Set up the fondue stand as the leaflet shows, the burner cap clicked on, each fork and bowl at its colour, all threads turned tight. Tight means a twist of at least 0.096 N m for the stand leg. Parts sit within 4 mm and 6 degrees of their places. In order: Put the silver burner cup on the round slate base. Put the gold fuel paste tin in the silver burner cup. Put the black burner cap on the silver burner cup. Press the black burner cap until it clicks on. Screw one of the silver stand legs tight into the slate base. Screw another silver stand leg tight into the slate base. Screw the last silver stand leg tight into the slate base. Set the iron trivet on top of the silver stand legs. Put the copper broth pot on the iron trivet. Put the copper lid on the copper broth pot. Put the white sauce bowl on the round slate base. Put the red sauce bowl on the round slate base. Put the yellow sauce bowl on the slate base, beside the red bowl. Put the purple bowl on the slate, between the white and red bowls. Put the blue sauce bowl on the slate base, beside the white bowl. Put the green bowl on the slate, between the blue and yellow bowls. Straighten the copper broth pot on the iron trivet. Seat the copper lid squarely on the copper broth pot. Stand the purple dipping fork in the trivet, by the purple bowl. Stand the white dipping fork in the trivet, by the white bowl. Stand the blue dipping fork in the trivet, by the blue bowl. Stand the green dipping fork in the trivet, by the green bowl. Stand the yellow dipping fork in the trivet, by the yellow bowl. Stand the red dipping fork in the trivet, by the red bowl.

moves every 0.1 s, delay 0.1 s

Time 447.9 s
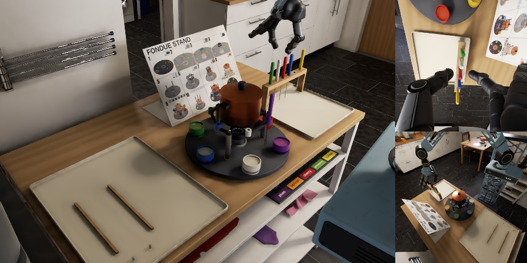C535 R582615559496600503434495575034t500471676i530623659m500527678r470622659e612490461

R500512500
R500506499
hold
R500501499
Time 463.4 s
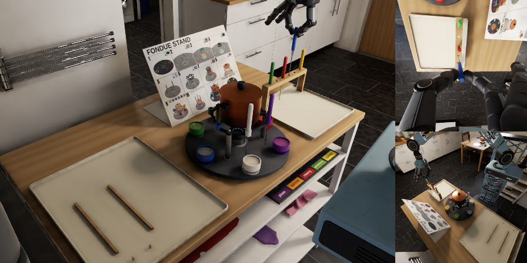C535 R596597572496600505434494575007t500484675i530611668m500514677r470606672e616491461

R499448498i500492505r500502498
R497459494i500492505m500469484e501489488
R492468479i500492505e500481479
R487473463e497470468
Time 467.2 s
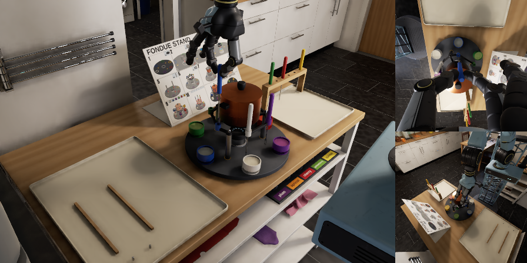C535 R519599475497600505434494575007t500484675i530595676m500514677r470603674e590459414

R500506500
R500505500
R501503500
R501502500
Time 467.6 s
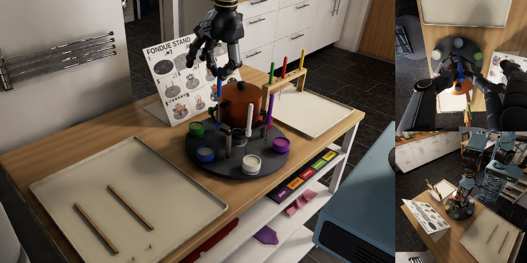C535 R519602475497600505434494575007t500484675i530595676m500514677r470603674e590460415

hold
hold
hold
R500509500
R500520500
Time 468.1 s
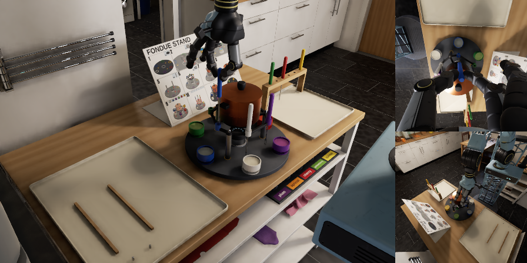C535 R519602475496600505434494575007t500484675i530595676m500514677r470603674e589460416

R500531499
R500536498
R500535499
R500531499
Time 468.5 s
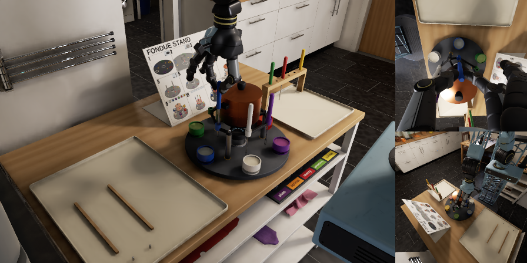C535 R519616474497600504434495575007t500484675i530595676m500514677r470603674e584465424

R501523499
R501516499500500500500
R500510499
R500506500
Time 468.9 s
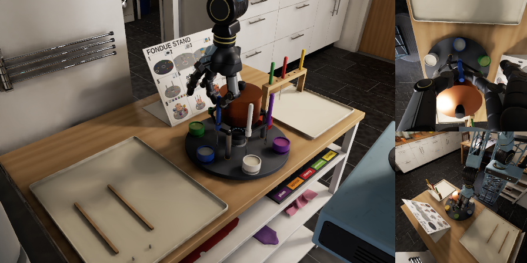C535 R519625474497600504434495575007t500484675i530594676m500514677r470603674e580468428

hold
hold
hold
hold
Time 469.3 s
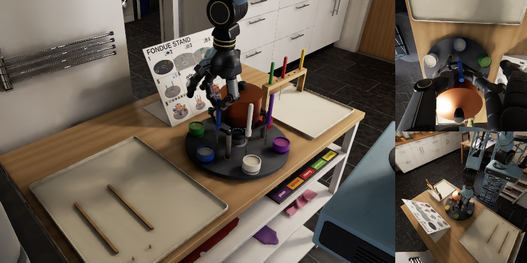C535 R519626474497600504434494575007t500484675i530595676m500514677r470603674e580468428

hold
hold
hold
hold
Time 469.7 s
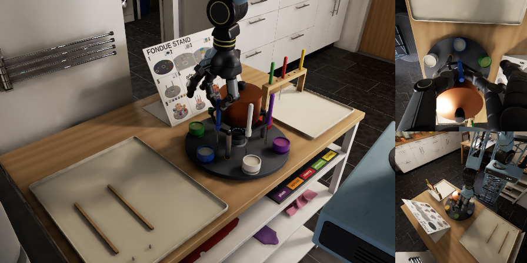C535 R519626474497600504434494575007t500484675i530595676m500514677r470603674e580468428

hold
hold
hold
hold
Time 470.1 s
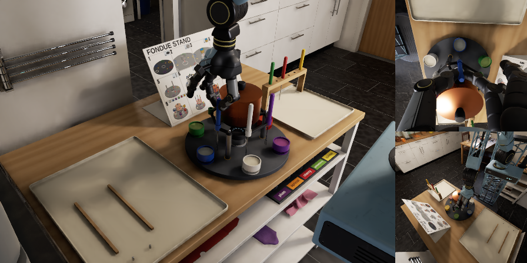C535 R519626474497600504434495575007t500484675i530595676m500514677r470603674e580468428

hold
hold
hold
hold
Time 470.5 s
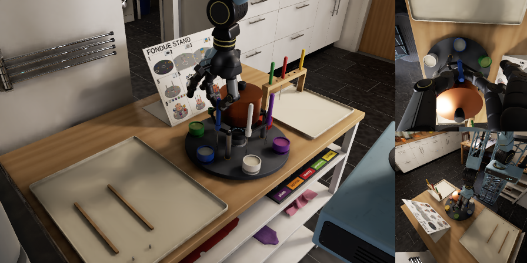C535 R519626474497600504434495575007t500484675i530595676m500514677r470603674e580468428

Rt500511495m500482492r500503498
Rt500501500m500498500r500501500
Rt500499500m500501500
R500501500500499500500
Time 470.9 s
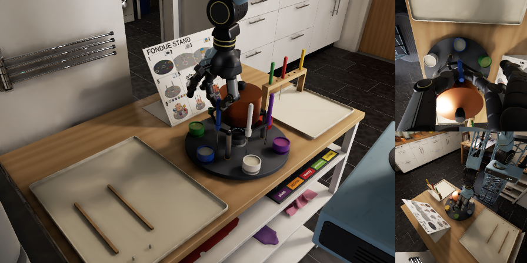C535 R519626474497600504434495575009t500483675i530595676m500515677r470602674e580468428

Rt500499500
R500499500m500500499r500499501
R500489500t500495500i500506498m500505500r500503498
R501477501500501500500t500489500i500515492m500510500r500512492e513492491
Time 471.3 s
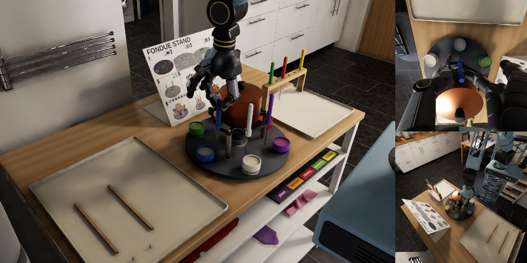C535 R519626474497600504434495575012t500481675i530595676m500516677r470603673e581468427

R504468505t500488501i500517491m500512501r500515489
R508465512t500492501i500516490m500508501r500515489
R516469525i500514490r500510492
R525476537t500499500i500513490r500509493
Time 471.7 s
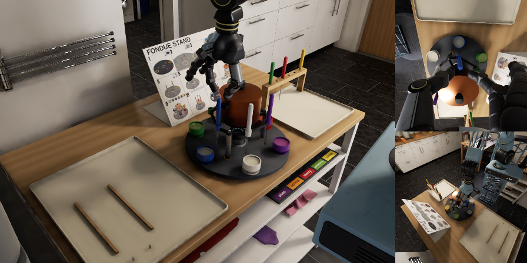C535 R521612478497600505434494575033t500471676i530613666m500527678r470616664e589463422

R531484545
R533490548r500504496
R533495548i500502498
R533497549r500504496
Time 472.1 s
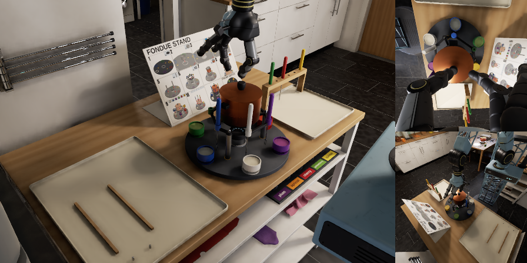C535 R535605497496600504434495575034t500471676i530624658m500528678r470621660e596465427

R534500549
R533501548r500503497e516513524
R533503547
R533505548
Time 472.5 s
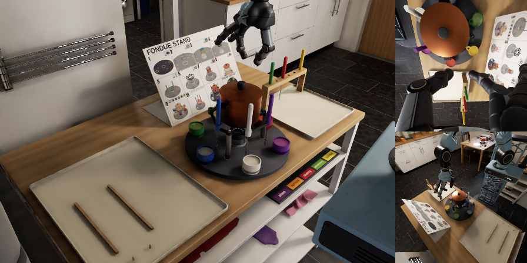C535 R550605518497600504434495575034t500471676i530624657m500528678r470621661e603470438

R533507548r500503497
R532508547
R532510546r500503497
R530512543r500503497
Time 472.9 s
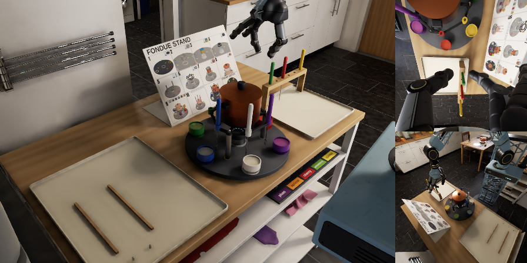C535 R565608539496600503434495575034t500471676i530624657m500528678r470619662e609479450

R524515534r500503497
R516516523r500507494e509517518
R507516511
R502515503r500507494
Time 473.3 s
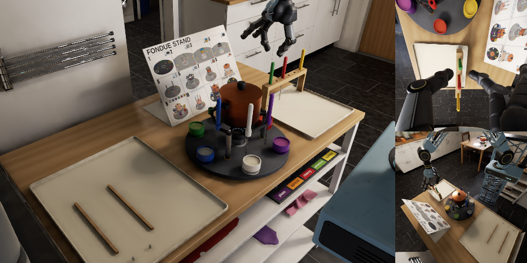C535 R574615552496600503434495575034t500471676i530624657m500528678r470620662e612487458

R500511499
R500507499
hold
hold
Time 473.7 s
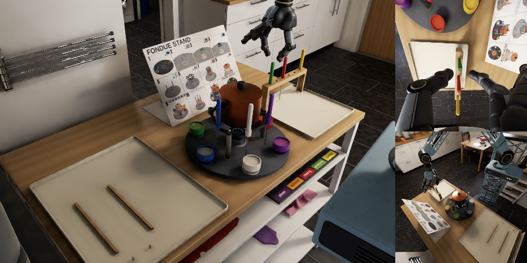C535 R574619552497600504434495575034t500471676i530624657m500528678r470625657e612488460

hold
hold
hold
R500510499
R501519499
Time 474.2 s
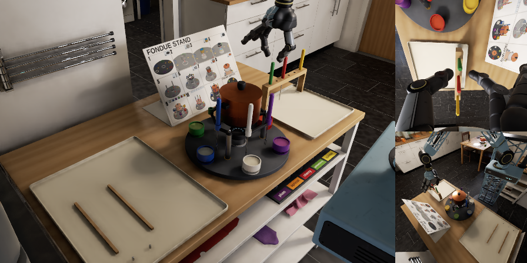C535 R574620553497600504434495575034t500471676i530624657m500528678r470625657e612489460

R501523499
R501520499
R500514499
R499508499
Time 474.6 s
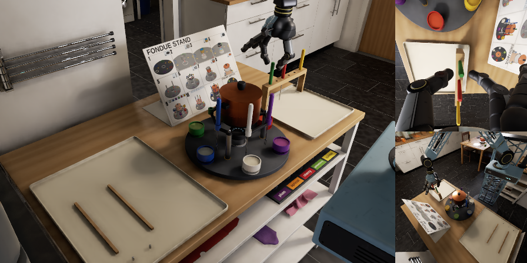C535 R575629552497600504434495575034t500471676i530624657m500528678r470625657e611493463

R499503500
hold
hold
Rt500503500m500496500
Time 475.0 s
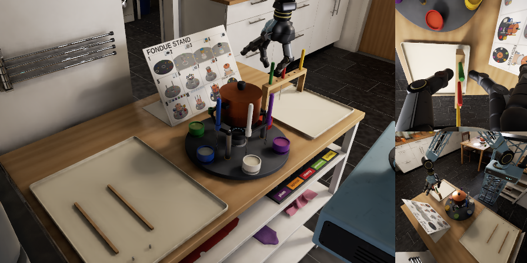C535 R574630552497600504434495575034t500471676i530624657m500528678r470625657e611493464

Rt500507500m500493500
Rt500510500m500490500
Rt500512500m500489500
R500500500500501500500t500503499i500500501m500495498r500499500
Rt500512496i500496504m500482493r500497503
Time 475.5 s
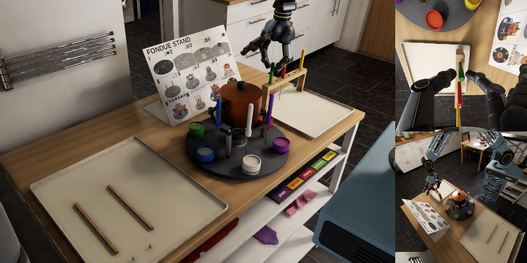C535 R574630552497600504434495575014t500481676i530624657m500517678r470625657e611493464

Rt500501500i500501500m500498500r500500499
R500499499t500510497i500496503m500487496r500497502
R500492500t500518492i500495504m500475488r500495504
R500482500500499500500t500524489i500492507m500466481r500494505
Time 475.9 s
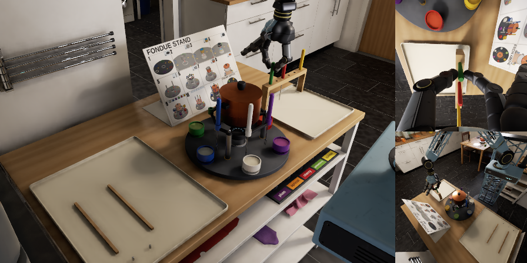C535 R574630552497600504435495576009t500482675i530621660m500514677r470619662e611492463

R500467500t500522490i500494505m500468483r500495504
R500456500i500495504r500495503
R500446501t500520491i500495504m500469484r500496503
R499442499i500496503m500468483r500497502
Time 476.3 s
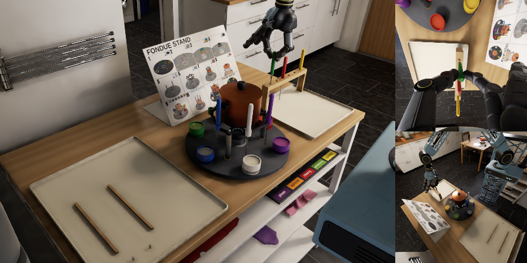C535 R574614552496600504434494575007t500484675i530612668m500514677r470611668e612485456

R496446491500503500500i500497502m500469484r500495503e502478476
R492453479500508500500r500497502
R486459466499513500500t500519491m500470484r500497502
R480465456499516500500m500470485r500497502
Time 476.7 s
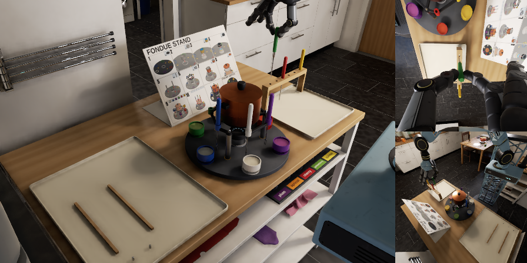C535 R572592546497600505441494580007t500484675i530608670m500514677r470607671e610473442

R476471451499519500500i500499500r500498501
R473476450499520500500
R467480451499521500500i500498501
R462482454499522500500i500495503r500498501
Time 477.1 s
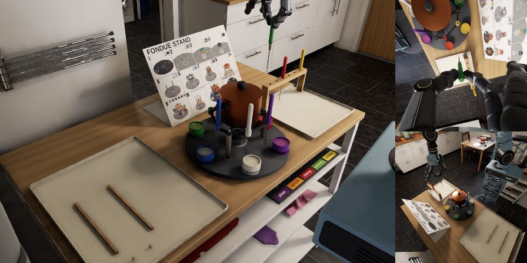C535 R561580525498600506466494594007t500484675i530607671m500514677r470605672e603462423

R456485458499522500500i500494503m500471485r500497501
R452488463499522500500e485494483
R447492469499522500500i500497502r500497501
R445495474499522500500i500496502r500495502
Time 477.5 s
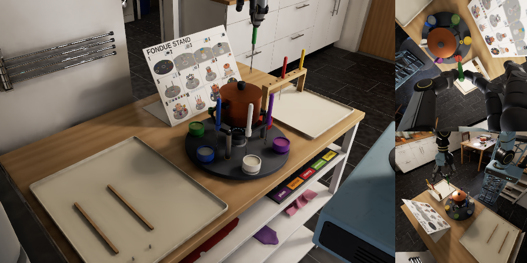C535 R541573508500600506499494600007t500484675i530601674m500514677r470601673e596458414

R445501478499521500500
R449507482499518501500i500499500r500495502
R464517489500512501500i500499500
R481525494500507500500i500498500
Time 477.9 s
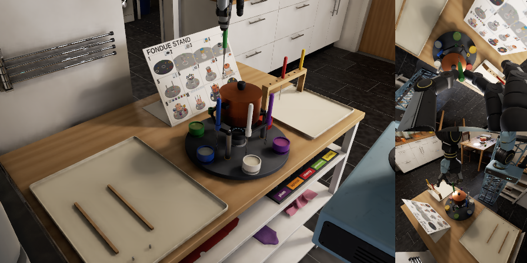C535 R518575499502600505528495596007t500484675i530598675m500514677r470596675e586461416

R493536497
R498542500
R500536500500500501500e496508514
R501524500e499505510
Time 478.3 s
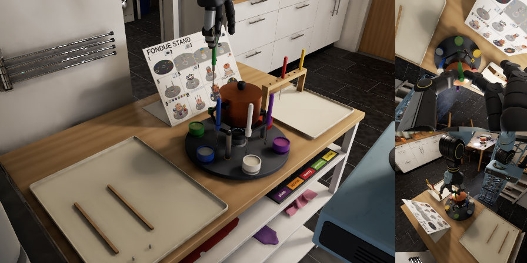C535 R515591498502600504532495595007t500484675i530595676m500514677r470595676e582465423

R501513500e499503505
R500507499e499501502
hold
hold
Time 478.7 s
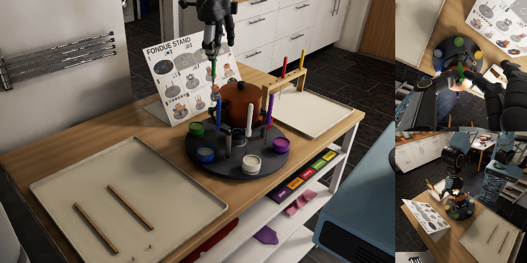C535 R515596498502600505532495595007t500484675i530595676m500514677r470595676e581466425

hold
hold
hold
R499504502
R499509503
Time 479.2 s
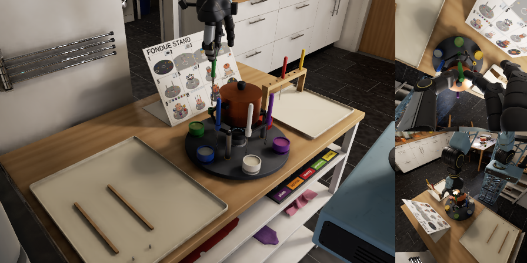C535 R515596498502600505532495595007t500484675i530595676m500514677r470595676e581466425

R499509503
R499506501
R500504500
R500505500
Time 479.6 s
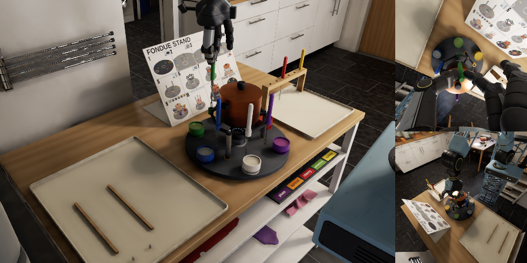C535 R515600499502600505532495595007t500484675i530595676m500514677r470595676e580467427

R500505500
R500504500
hold
hold
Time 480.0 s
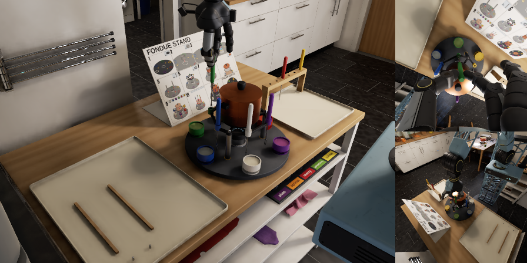C535 R515602499502600505532495595007t500484675i530595676m500514677r470595676e579468428

hold
R500510500
R500521500
R500531500
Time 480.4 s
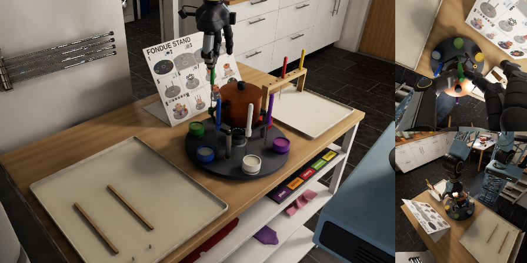C535 R514606499502600505532495595007t500484675i530595676m500514677r470595676e578469429

R500535499
R500535498
R500531499e493512514
R500524499
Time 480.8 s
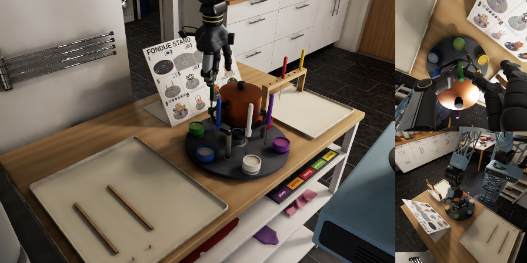C535 R514621499502600505532495595007t500484675i530595676m500514677r470595676e574475436

R501516500
R500509499
R500505499
hold
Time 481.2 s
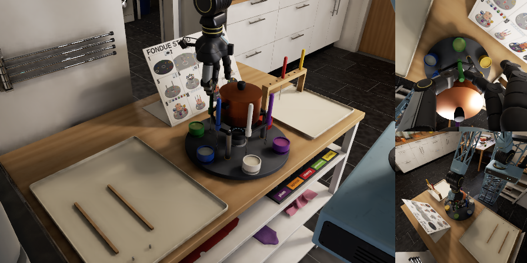C535 R514626499502600505532495595007t500484675i530595676m500514677r470595676e572477438

R501502500
hold
hold
hold
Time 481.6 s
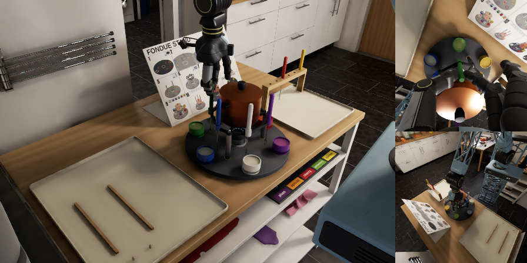C535 R514626499502600505532495595007t500484675i530595676m500514677r470595676e572477438

hold
Rt500515494i500499501m500477490
Rt500505498i500499500m500492497
R501502500500501500500t500499500i500500499m500500501
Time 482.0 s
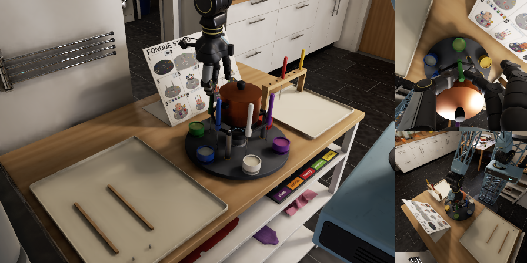C535 R514626499502600505532495595007t500484675i530595676m500514677r470595676e572477438

Ri500501500m500501500
Rt500499500i500501500
R500499500t500499500m500500499
R500488500t500497500m500502499
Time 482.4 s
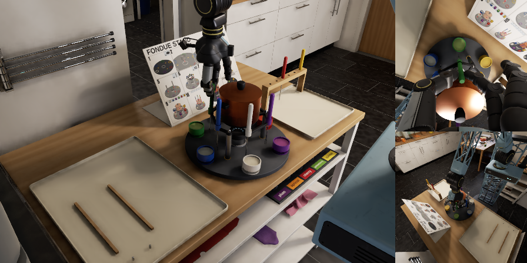C535 R514626499502600505533495594011t500482675i530596676m500516678r470595676e572477438

R501476501t500492500i500509495m500507500r500510495
R506471505500503500500t500488500i500517491m500511500r500519489
R513474511500507500500t500491501i500517490m500509501r500520488
R524479523500515500500i500516490r500519487
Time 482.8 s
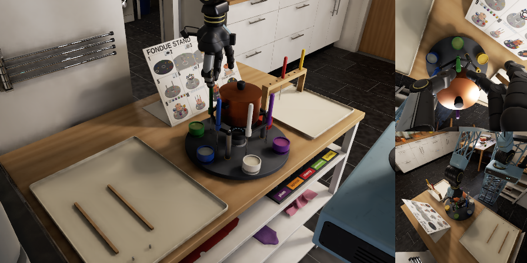C535 R517615501502600505538494592029t500473675i530609669m500525677r470611667e576472433

R536483533500522500500i500514490r500513491e514498503
R543486539500526500500t500499500i500511492e515501508
R546490541499528500500i500507494m500501500r500504497
R545492541500528500500t500499500
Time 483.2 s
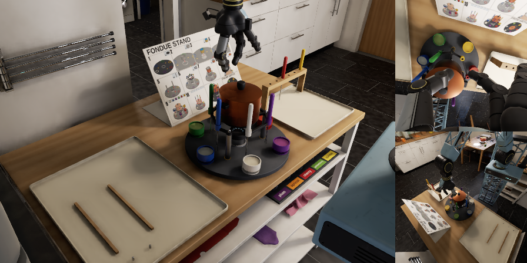C535 R535609516503600504569495572033t500471676i530623658m500527678r470624658e582472436

R545494542500528499500r500501499
R546495541500528499500i500503497
R546496542501528500500
R546496542501528500500r500502498e510512520
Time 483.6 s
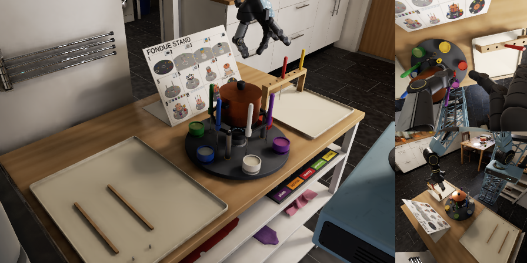C535 R555607535504600502593495536034t500471676i530622659m500527678r470623659e585476442

R546498541500528500500e510515523
R546499542500528500500e508518523
R546500542501528499500e508520524
R546501541501528499500
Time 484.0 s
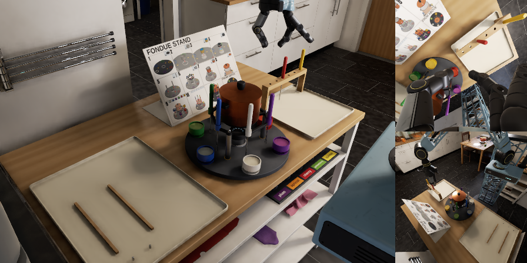C535 R575606553505600499600495493034t500471676i530622659m500527678r470623659e589484452

R547502541501528500500
R546504542501528500500
R546505542500528500500
R545508541500527500500
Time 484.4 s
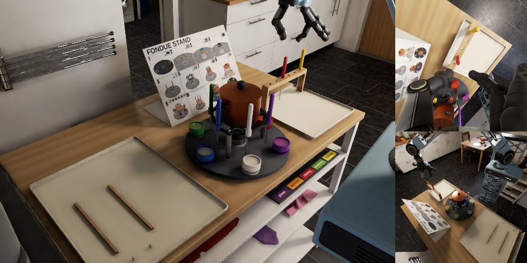C535 R596607571504600497588495452034t500471676i530622659m500527678r470623659e594497465

R544511538501526499500
R535515531501521499500
R524517522501515500500
R512519511501508500500e509517511
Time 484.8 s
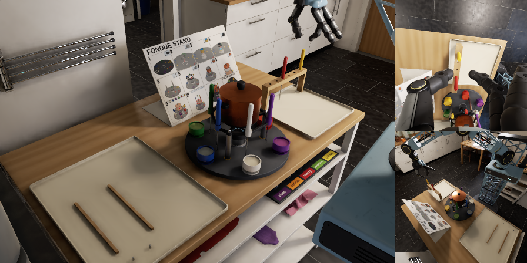C535 R611613584503600495567494426034t500471676i530622659m500527678r470623659e599513477

R505519503
R500513499
R499507499
R500502500
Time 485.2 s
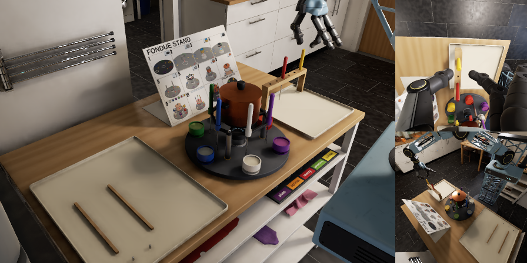C535 R612619585504600496566495425034t500471676i530622659m500527678r470623659e601515478

hold
hold
hold
hold
R498509501
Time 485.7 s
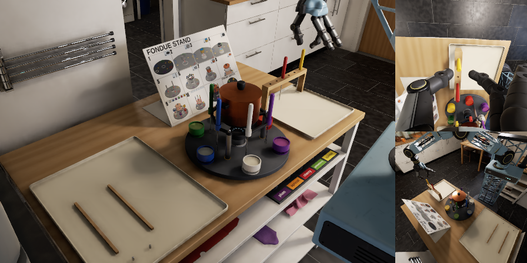C535 R613619585504600496566495425034t500471676i530622659m500527678r470623659e601515478

R496517501
R497517501
R499510501
R500510500
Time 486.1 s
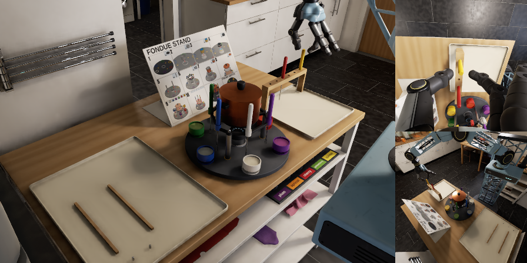C535 R612626586504600496566495425034t500471676i530622659m500527678r470623659e600519480

R500512500
R499511500
R500507500
R500503499
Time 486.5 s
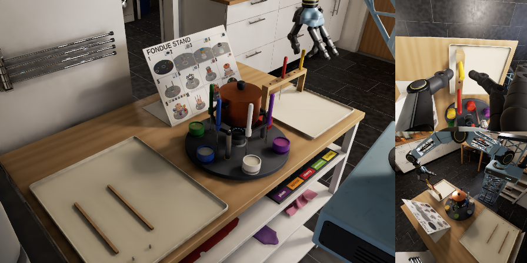C535 R611630586504600496566495425034t500471676i530622659m500527678r470623659e600521481

hold
hold
Rt500501500i500502498m500499500r500502498
Rt500505500m500495500
R500500500500499500500t500508500m500492500
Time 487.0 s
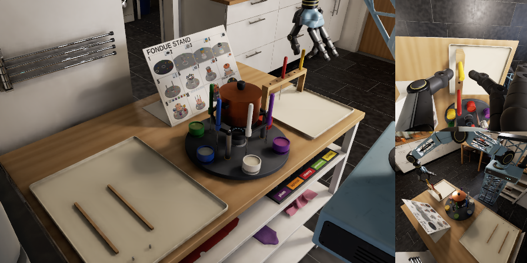C535 R611630586504600496566495425032t500471676i530622660m500526678r470622659e600521481

Rt500511500m500489500
Rm500492500
Rt500507498i500502498m500489496r500501499
Rt500501500i500503497m500499500r500503498
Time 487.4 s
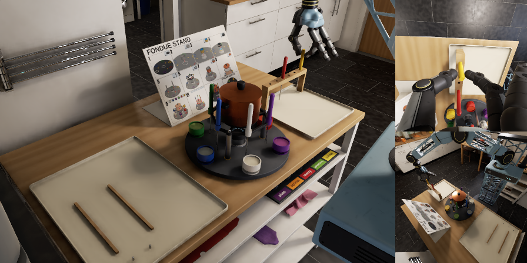C535 R611630586504600496567495426012t500481676i530621660m500516678r470622660e600521481

R500498500t500502499m500496499
R500491500t500513495i500501499m500482493r500500499
R500482500500501500500t500523490i500498502m500467483r500493506
R500467499t500527487i500494505m500462478
